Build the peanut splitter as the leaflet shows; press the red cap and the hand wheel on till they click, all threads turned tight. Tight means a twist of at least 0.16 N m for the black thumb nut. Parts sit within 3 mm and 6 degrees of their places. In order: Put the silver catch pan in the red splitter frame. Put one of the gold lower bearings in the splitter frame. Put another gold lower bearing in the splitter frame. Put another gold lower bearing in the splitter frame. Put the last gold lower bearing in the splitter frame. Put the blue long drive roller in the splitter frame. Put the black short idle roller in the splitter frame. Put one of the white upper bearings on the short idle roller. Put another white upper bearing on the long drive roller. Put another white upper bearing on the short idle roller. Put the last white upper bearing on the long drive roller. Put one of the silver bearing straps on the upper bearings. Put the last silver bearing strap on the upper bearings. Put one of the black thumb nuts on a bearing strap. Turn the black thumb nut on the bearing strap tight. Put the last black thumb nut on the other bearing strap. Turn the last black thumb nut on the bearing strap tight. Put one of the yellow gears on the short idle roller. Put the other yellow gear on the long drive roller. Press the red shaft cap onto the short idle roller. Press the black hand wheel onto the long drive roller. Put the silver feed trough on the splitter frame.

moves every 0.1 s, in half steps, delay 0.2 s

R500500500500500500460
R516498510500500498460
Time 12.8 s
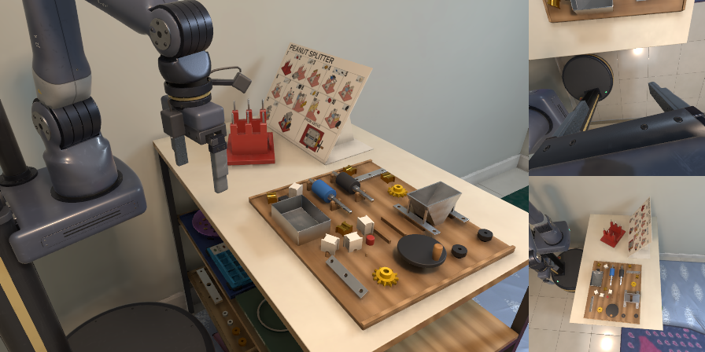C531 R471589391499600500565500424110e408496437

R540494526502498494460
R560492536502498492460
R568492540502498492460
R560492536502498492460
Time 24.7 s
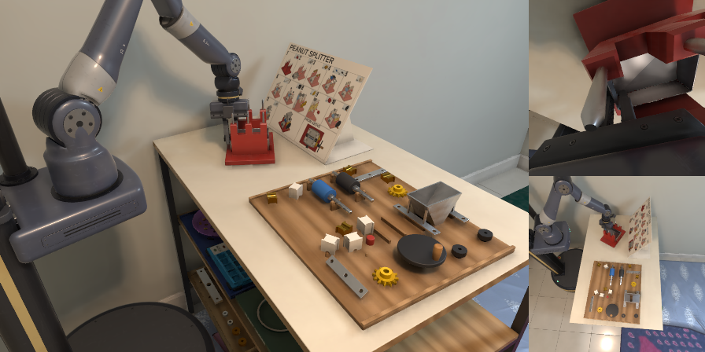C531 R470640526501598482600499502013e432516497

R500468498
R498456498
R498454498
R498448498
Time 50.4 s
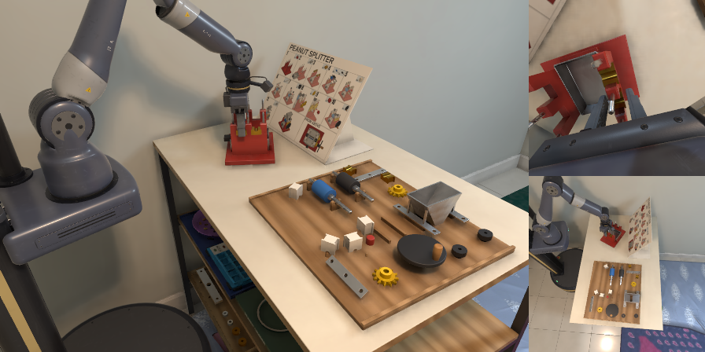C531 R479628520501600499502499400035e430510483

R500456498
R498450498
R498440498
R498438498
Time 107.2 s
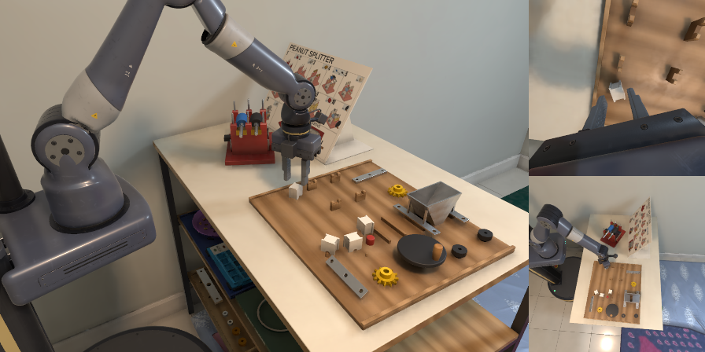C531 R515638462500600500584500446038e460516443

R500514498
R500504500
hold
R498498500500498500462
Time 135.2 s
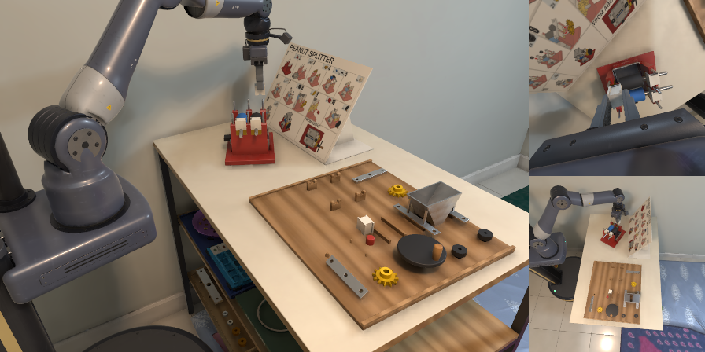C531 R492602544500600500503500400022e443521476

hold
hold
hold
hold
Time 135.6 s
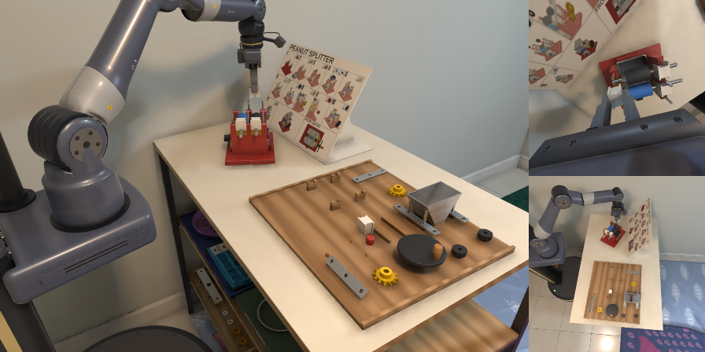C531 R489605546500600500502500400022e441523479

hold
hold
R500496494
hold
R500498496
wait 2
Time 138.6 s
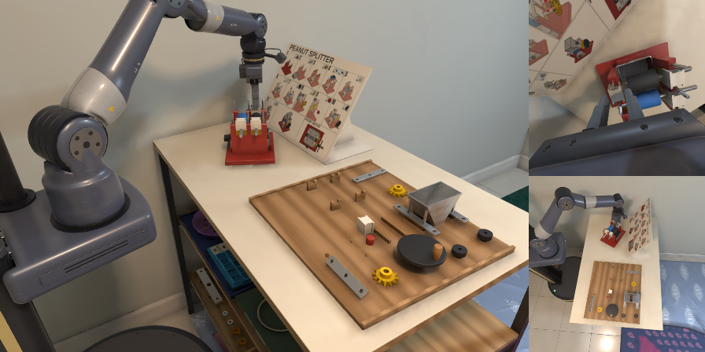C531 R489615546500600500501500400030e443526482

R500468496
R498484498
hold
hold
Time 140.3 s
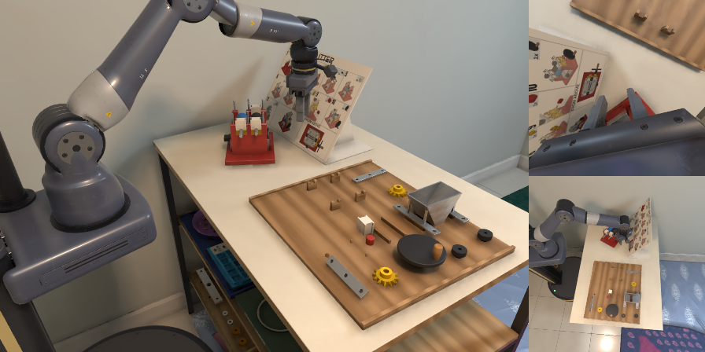C531 R525616509500600499458499409038e460526464

R551520392500532500500
R547522392500532500500
R545522388498530498500
R541520386498530498500
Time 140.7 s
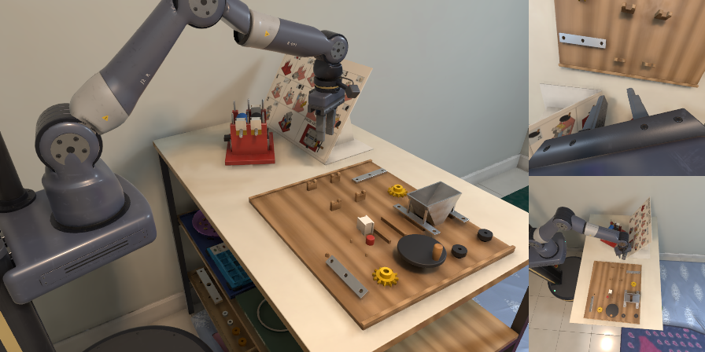C531 R538621486500600500438500422038e467527454

R535518386500530500500
R529518386500530500500
R519520384498530498500
R511520382498530498500
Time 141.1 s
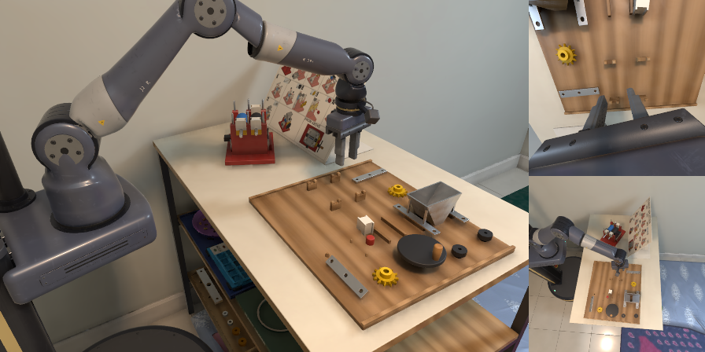C531 R547625462500600499421500438038e473530442

R507518384500528500500
R503520392500524500500
R500528424500518498500
R498534458498510500500
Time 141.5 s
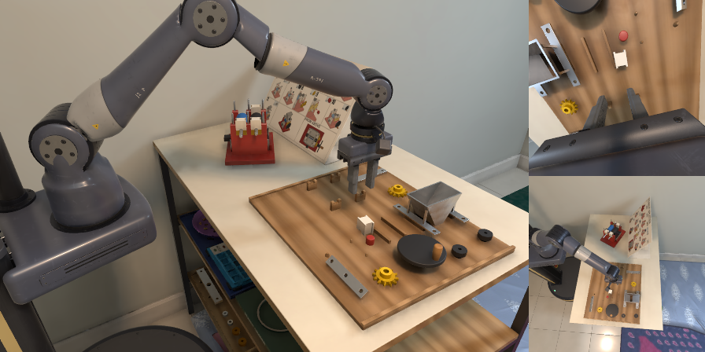C531 R551630436500600499409500458038e476531430

R498524482498504500500
hold
hold
hold
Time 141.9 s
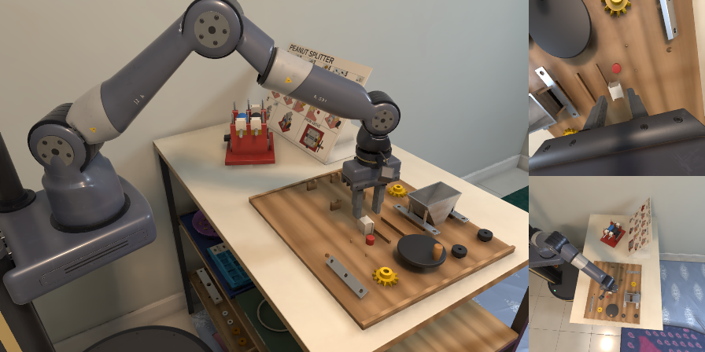C531 R551637424500600499406500466038e478534424

hold
hold
hold
R496498502
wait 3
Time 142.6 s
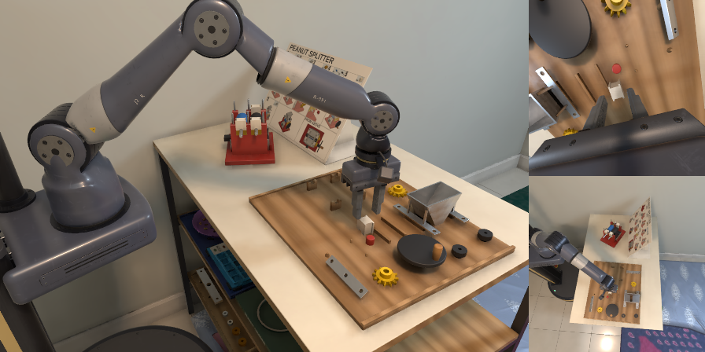C531 R551637425501600499406500466038e478533424

R500512498498498500500
R502526498498496502500
R502530498498498502500
R500526498
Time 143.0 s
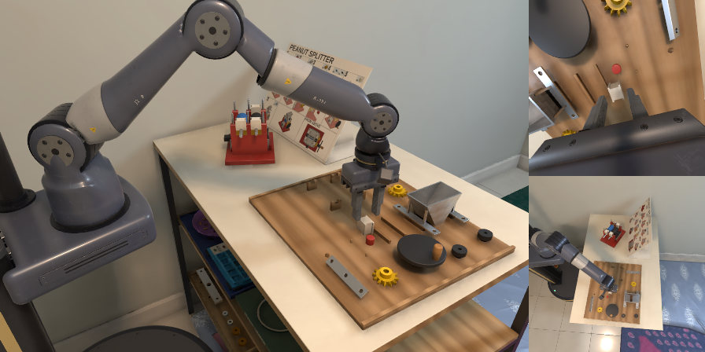C531 R551639425500600498406499465038e478534425

R498514500
hold
hold
R498498500500500500462
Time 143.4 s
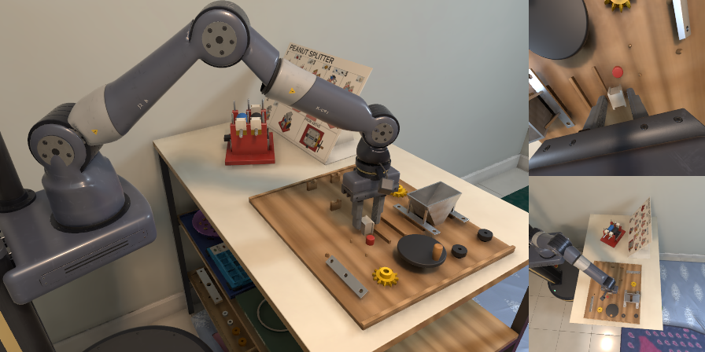C531 R551643424500600497406499465038e480537425

hold
R498498500
hold
hold
hold
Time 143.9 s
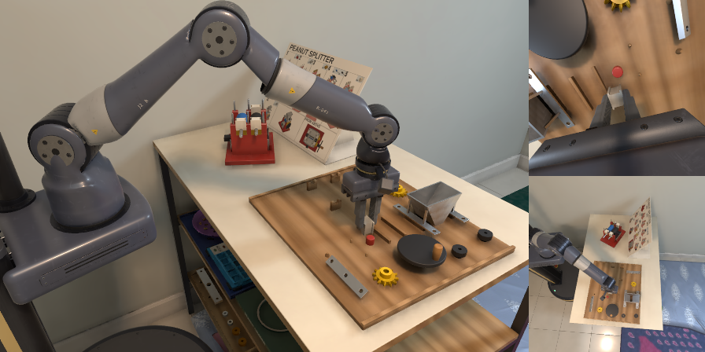C531 R551643424499600497406498465022e480537425

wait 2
R498480500
R498462500
R498456500
R498462500
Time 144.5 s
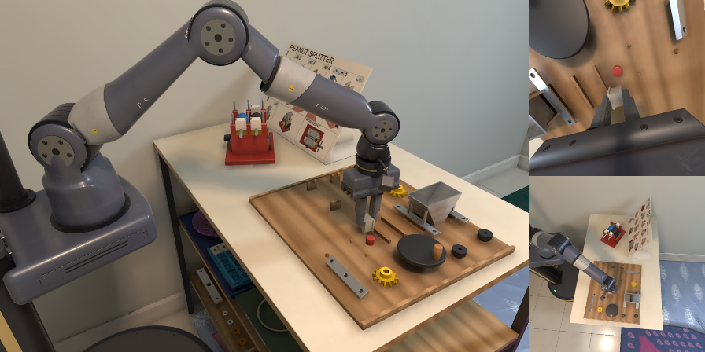C531 R551640424499600497406498465022e480537425

R498478500
hold
hold
hold
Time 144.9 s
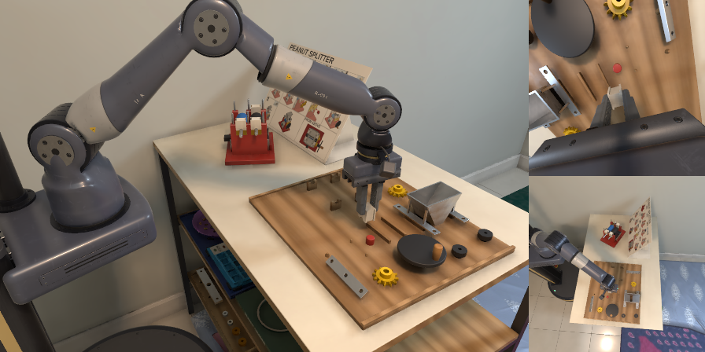C531 R551634424499600497406498465022e477533425

hold
B501501500
hold
R498498500
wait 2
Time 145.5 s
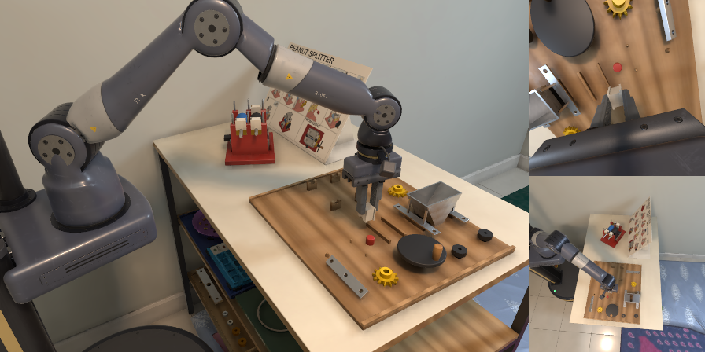C531 R551634425499600497406498465022e478533425

hold
R494492532500492500500
R490484568500484500500
R487476596500478500500
R483472612502476500500
R477470620502474500500
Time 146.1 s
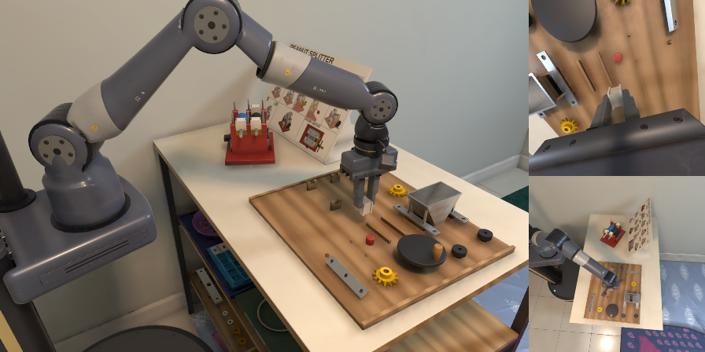C531 R550633432500600497409498459022e476532429

R469470618502472500500
R461470614502470500500
R455468614502470500500
R449470610500470500500
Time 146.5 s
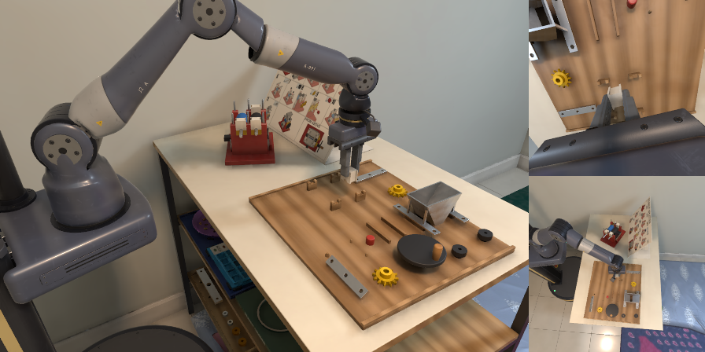C531 R546627457500600498419499442022e472528441

R445470610500470500500
R441470608502470500500
R439470606502470502500
R435468604502470502500
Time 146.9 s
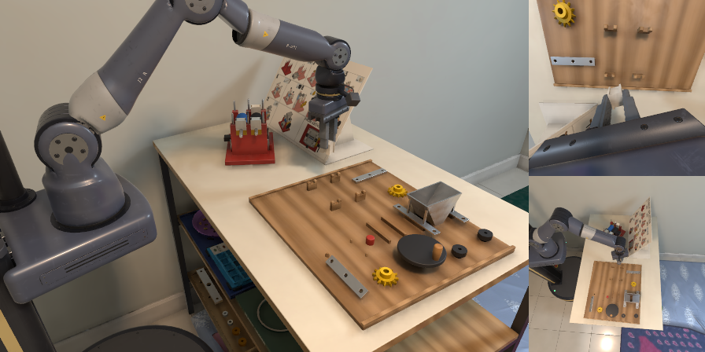C531 R535621482501600498434499425022e465524452

R433470600502470500500
R427468598502470500500
R425470594502470502500
R421470590502470502500
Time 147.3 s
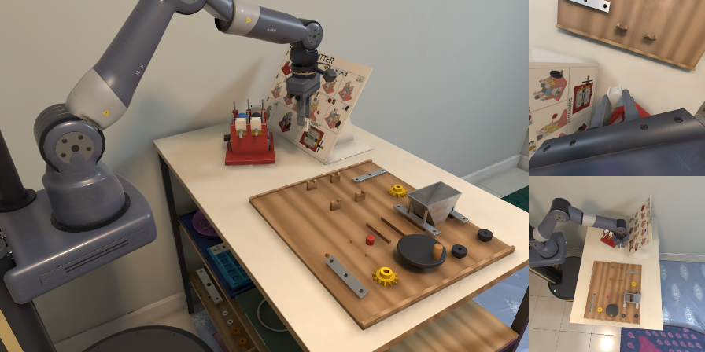C531 R521614506501600499453499411022e456521462

R417470587500470500500
R411470583500470500500
R408472575502472502500
R404472569502472502500
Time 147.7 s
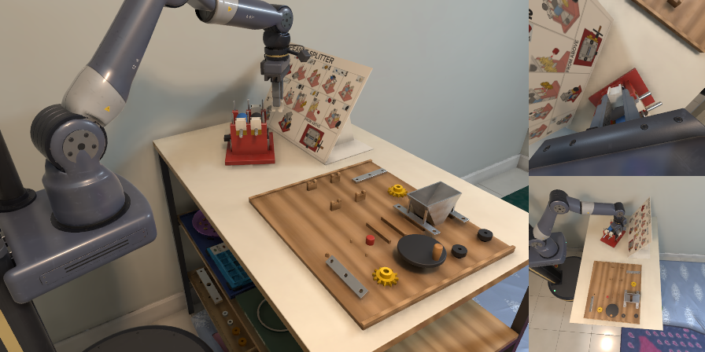C531 R504608527501600499475499403022e447519470

R408476561502474500500
R430498544502482500500
R458518526500490502500
R482516510500494502500
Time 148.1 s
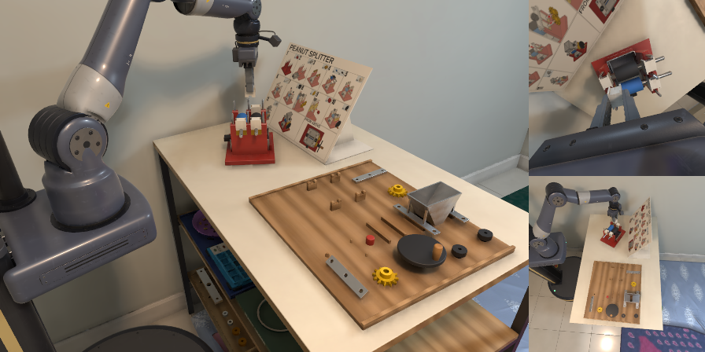C531 R484602543501600500496500400022e437517476

R496504502
hold
R500498496
hold
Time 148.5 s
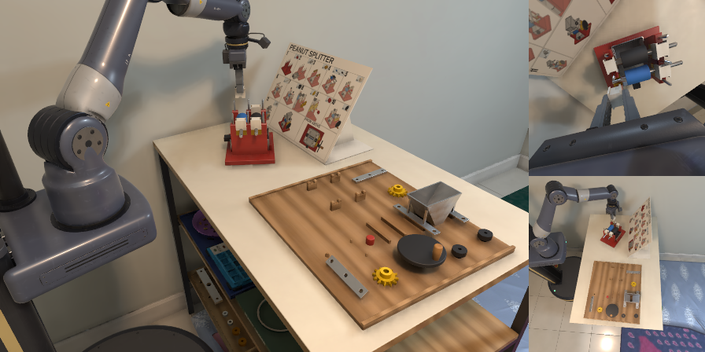C531 R478605546500600500502500400022e435518478

hold
R500498498
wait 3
R500498496
R500498494
hold
hold
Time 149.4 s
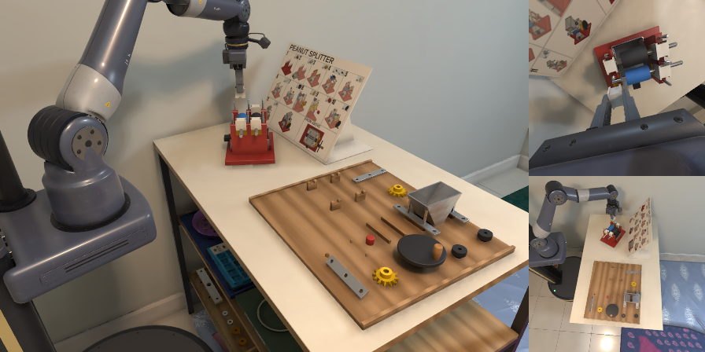C531 R478605546500600500502500400022e435517478

R500498498
hold
R500510498500500498500
R502528498498500496500
R502540500
R500544500
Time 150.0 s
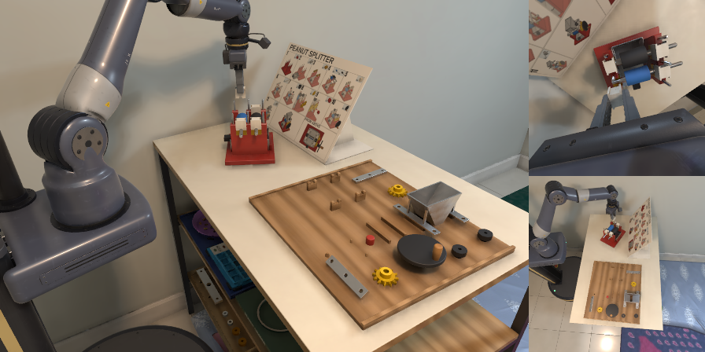C531 R478606546501600500502500400022e435518478

R500540498
R500530496
R500524496
R500524498
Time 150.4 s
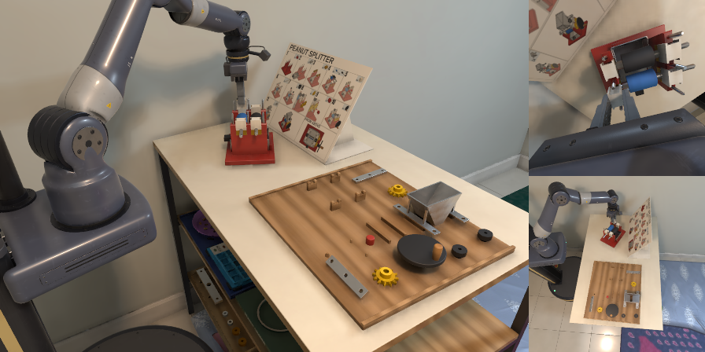C531 R478615546502600499502499400022e437521481

R500518498
R500506498
hold
hold
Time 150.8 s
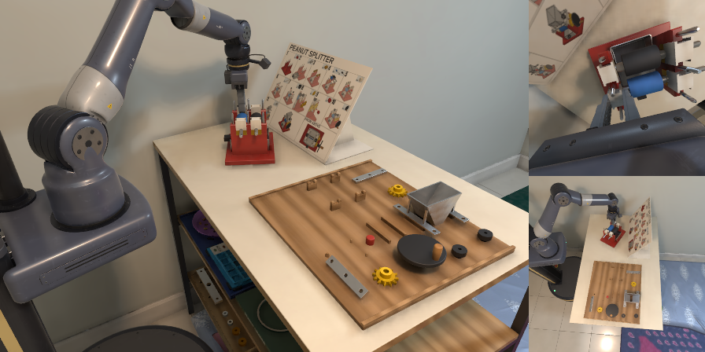C531 R478620546502600499502499400022e437522482

hold
hold
R500500498500500500510
R500500498500500500508
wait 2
